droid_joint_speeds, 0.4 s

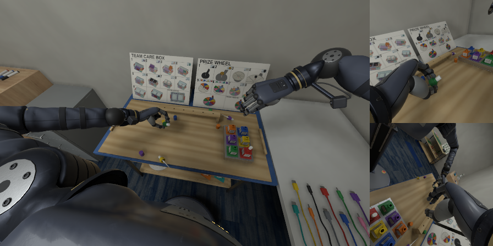R joints 101 38 -99 87 144 -70 -93, 501 -69 288, 10 27 -96, -62 77 15, 21, tips 15 29 124, 24 65 125, 6 65 125, -10 40 67, -21 39 60. L joints 95 93 -129 127 33 -5 72, 419 265 137, 15 -54 -83, -96 13 -26, 19, tips 16 -31 123, 24 -65 125, 7 -65 125, -10 -42 56, -22 -42 51. Torso joints 720. Base. Head 23 53. Camera 119 29 624, 56 24 -79, 39 -92 0

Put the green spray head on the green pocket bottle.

[-0.03, -0.20, 0.08, -0.22, 0.02, -0.20, -0.20, 0.78, 0.000, 0.000, 0.000, 0.000, 0.000, 0.000, 0.000, 0.000, 0.000, 0.000, 0.000, 0.000, 0.000, 0.000, 0.000, -0.03, -0.15, -0.02, 0.04, -1.94, -0.11, 2.11, 0.95, 0.000, 0.000, 0.000, 0.000, 0.000, 0.000, 0.000, 0.000, 0.000, 0.000, 0.000, 0.000, 0.000, 0.000, 0.000, 0.000, 0.000, 0.000, 0.000, 0.00, 0.00]
